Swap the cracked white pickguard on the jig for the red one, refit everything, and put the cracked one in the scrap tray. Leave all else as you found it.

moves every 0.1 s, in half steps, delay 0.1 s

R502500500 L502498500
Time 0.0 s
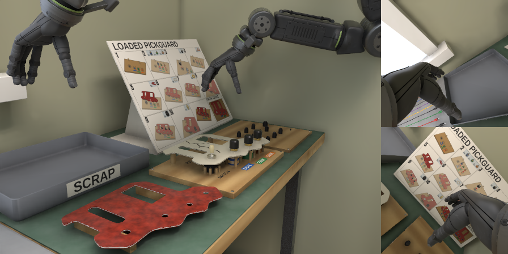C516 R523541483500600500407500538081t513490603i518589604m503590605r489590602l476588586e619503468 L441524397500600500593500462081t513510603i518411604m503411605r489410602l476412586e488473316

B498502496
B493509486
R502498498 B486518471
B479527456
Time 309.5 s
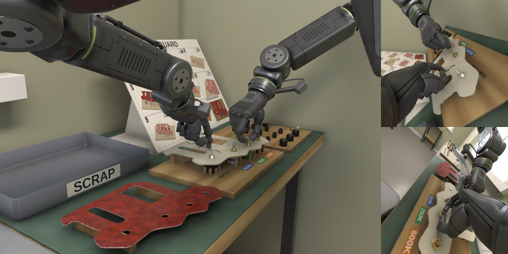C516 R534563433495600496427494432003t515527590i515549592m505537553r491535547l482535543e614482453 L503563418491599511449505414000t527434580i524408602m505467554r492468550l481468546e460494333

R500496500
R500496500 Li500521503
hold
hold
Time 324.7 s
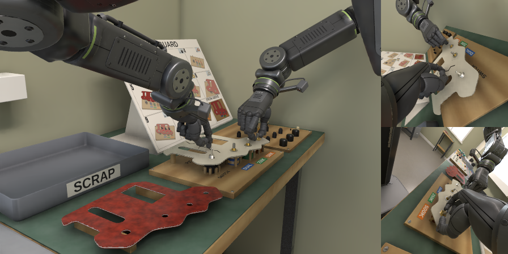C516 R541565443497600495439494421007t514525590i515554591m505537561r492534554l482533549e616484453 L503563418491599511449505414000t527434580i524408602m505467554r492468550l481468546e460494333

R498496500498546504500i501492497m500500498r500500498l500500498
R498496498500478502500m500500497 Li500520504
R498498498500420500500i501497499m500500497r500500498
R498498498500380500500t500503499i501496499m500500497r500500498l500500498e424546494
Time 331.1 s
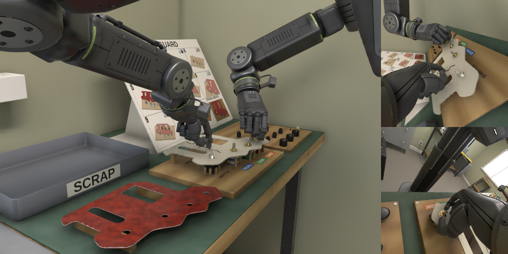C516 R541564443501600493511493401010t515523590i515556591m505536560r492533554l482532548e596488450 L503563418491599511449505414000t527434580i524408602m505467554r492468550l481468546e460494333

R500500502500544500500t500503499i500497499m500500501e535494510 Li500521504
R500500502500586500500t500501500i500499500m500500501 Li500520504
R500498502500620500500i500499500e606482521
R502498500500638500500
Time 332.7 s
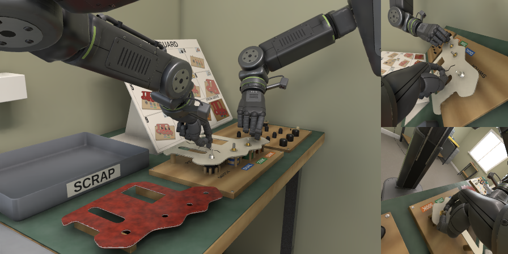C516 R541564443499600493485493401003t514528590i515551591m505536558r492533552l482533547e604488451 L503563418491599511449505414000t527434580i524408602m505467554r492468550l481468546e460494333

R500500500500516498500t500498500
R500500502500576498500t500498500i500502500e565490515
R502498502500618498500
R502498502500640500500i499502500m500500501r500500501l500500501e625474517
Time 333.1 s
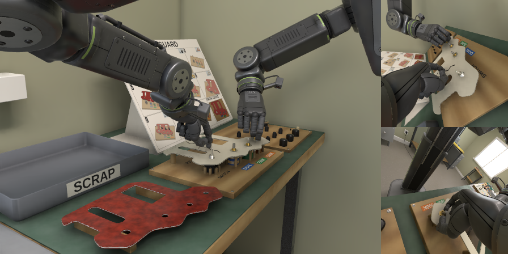C516 R541564443499600493487493401006t514526590i515553591m505536560r492533553l482533548e601488451 L503563418491599511449505414000t527434580i524408602m505467554r492468550l481468546e460494333

R504498502500648500500t500499501i499502501m500500502
R502498504498642502500t500502501i500498501m500500502r499500502l500500502e598454506
R502498502498606504500t500501500i500499500
R500498500498556504500t501505498i501496498m500500499r500501499l500500499
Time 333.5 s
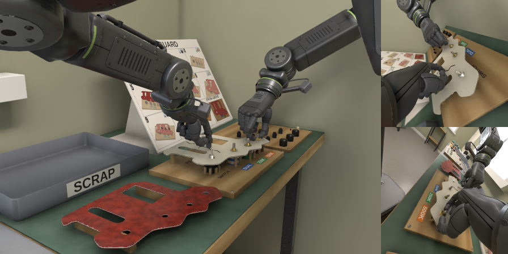C516 R541565443497600496429495429007t514526590i515554592m505536561r492533555l482533549e618483453 L503563418491599511449505414000t527434580i524408602m505467554r492468550l481468546e460494333

R498498498498484502500t501508497i501493497m500500497r500500497l501500498
R498498496500422502500t501508497i501493497e460536498 Li500520504
R498498498500380500500m500500497r500500498l501500498
R498500498500362502500t501509496i501493497m500500497r500500498e394536491
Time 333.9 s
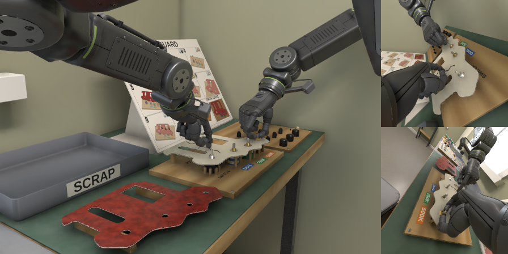C516 R541564443495600496422494437003t515528590i515551590m506536559r492534553l482533548e621483453 L503563418491599511449505414000t527434580i524408602m505467554r492468550l481468546e460494333

R498500498498354502500r500500498l500500498
R498502496498360500500t501507497i501494498e368514476
R500502498498396500500t500502499i500498499m500500501r500500501l500500501
R500502498498446498500t500499500i500501500
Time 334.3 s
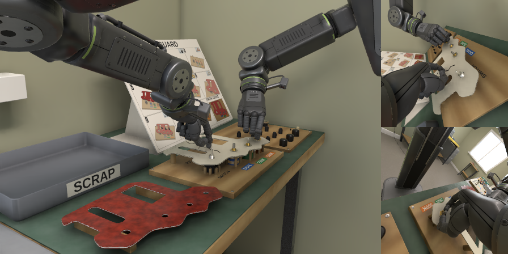C516 R541564443499600493493493400003t514528590i515551591m506536556r492533551l482533546e604488452 L503563418491599511449505414000t527434580i524408602m505467554r492468550l481468546e460494333

R500500500500516498500t500498500e508496503
R502500502500576498500t500497500i500502500
R502498502500618500500t500498500e606480521
R502496502500640500500m500500501
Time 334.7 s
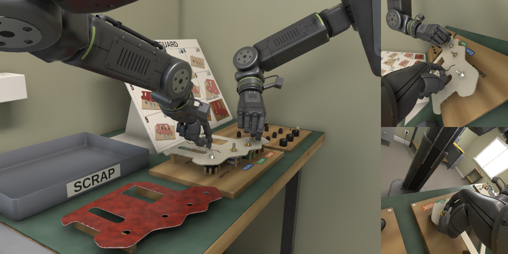C516 R541564443500600493487493401006t514526590i515553591m506536558r492533552l482533547e601487451 L503563418492599511449505414000t527434580i524407602m505467554r492468550l481468546e460494333

R504498502500648500500t500499500i499501500m500500503r500500501l500500501
R504498502498644502500t500503500i500499501m500500505r500500503l500500503 Li499520504
R502498502498606504500t500501500i500500501
R498496500498556504500t501504499i501497499m500501500r500501501l500500501
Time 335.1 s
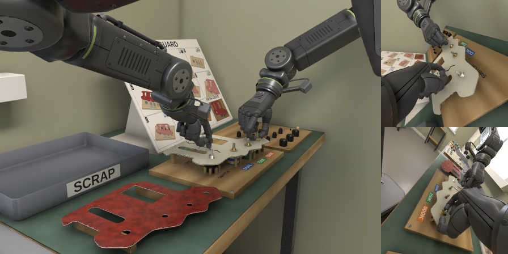C516 R541565443496600496423495436005t514527590i515553591m506536561r492533554l482533549e618483453 L503563418491599511449505414000t527434580i524408602m505467554r492468550l481468546e460494333

R498496498498484502500t501507497i501493497m500500497r500500498l501500498
R496498498500422502500t501509496i501492496
R496498498500380502500m500500497r500500498e426550494
R496500498498362502500i501493497m500500497r500500498l500500498 Li500520504
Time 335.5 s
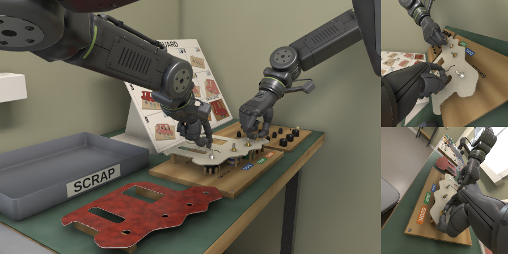C516 R541564443495600496422494437003t515528590i515551590m506536560r492534553l483533548e621483453 L503563418491599511449505414000t527434580i524408602m505467554r492468550l481468546e460494333

R498500498498354502500r500500498e371526485
R498502496498360500500t501506497i501494498e364512478
R500502498498394500500t500502499i500498499m500500501r500500501l500500501
R500502498498444498500t500499500i500501500
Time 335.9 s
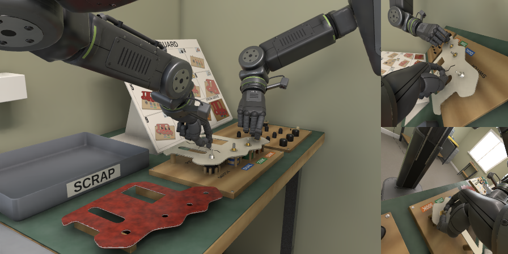C516 R541564443499600493493493400003t515529590i515551591m506536557r492533551l482533546e605488451 L503563418491599511449505414000t527434580i524408602m505467554r492468550l481468546e460494333

R500500500500516498500t500499500i500502500e508496503
R502500502500576498500t500498500
R502498502500618500500e606482521
R502498502500638500500
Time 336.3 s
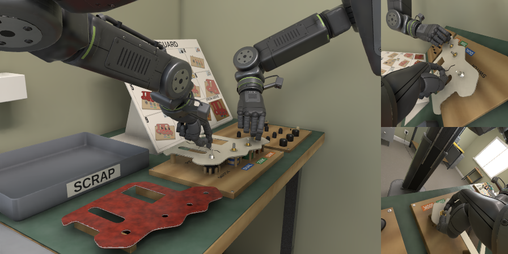C516 R541564443500600493487493401005t515527590i515553591m506536558r492533553l482533548e601488451 L503563418491599511449505414000t527434580i524408602m505467554r492468550l481468546e460494333

R502498502500648500500t500498500i500501500m500500502r500500501l500500501e617462512
R502498502498642502500t500502501i500499501m500500505r500500503l500500502
R502498502498606504500t500502500i500499500m500500504
R500496500498556504500t500506498i500496498m500500501r500501500l501500500
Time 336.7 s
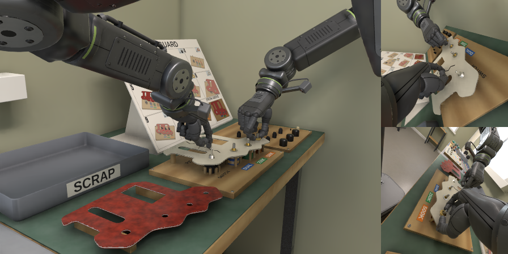C516 R541565443496600496424495436005t515527590i515553591m506536561r492533555l482533549e618483453 L503563418491599511449505414000t527434580i524408602m505467554r492468550l481468546e460494332

R498496498498484502500t501509496i501493497m500500497r500500497l501500498e500512498
R498496496500424500500e460532498
R496498496500382500500m500500497r500500498l500500498
R498500496498362502500t501508496i501493497m500500497r500500498l500500498e392538491
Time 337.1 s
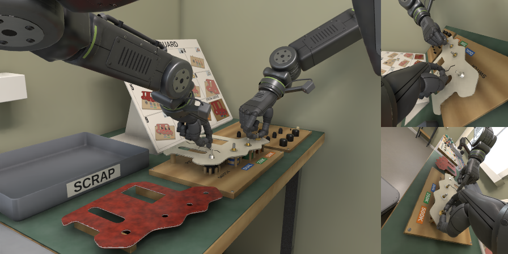C516 R541564443496600496427494431002t515529590i515552591m506536559r492533552l483533548e621483453 L503563418491599511449505414000t527434580i524408602m505467554r492468550l481468546e460494333

R498500496498354502500t501509496r500500498 Li500520505
R500502496498358502500t501507497i501494498e366516478
R500502496498394500500t500502499i500498499m500500501r500500501
R502502498498446500500t500499500i500501500l500500501
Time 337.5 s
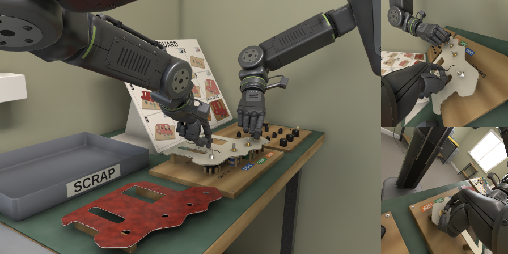C516 R541564443499600493493493400002t514529590i515552591m506536557r492533551l482533546e604488452 L503563418491599511449505414000t527434580i524407602m505467554r492468550l481468546e460494333

R502502500500518498500t500498500i500502500e510494503 Li500520505
R502500502500578498500t500498500
R502498502500618498500e607480519 Li500519504
R502496502500638500500
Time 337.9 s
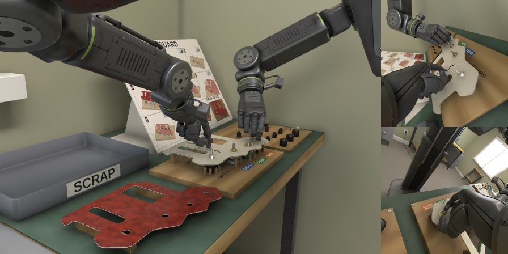C516 R541564443499600493487493401005t514527590i515553591m506536558r492533552l482533547e601487451 L503563417491599511449505414000t527434580i525407602m505467554r492468550l481468546e460494332

R502498502500646500500t501499500m500500501
R502498502498642502500t501502501i500498501m500500505r499500504l500500503 Li500520504
R502498502498606504500t501502500i500499500m500500504r499500503
R500496500498556504500t500506498i500496498m500500501r500501501l500500501
